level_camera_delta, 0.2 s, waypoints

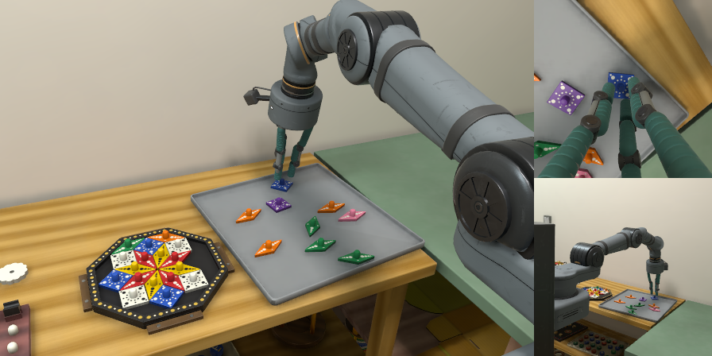R 48 488 898, -9 98 19, -43 -21 88, 22. Base. Camera 535, 1 49 87, 100 -3 0

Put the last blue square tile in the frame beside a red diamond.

R500507500500500500500 B500500500
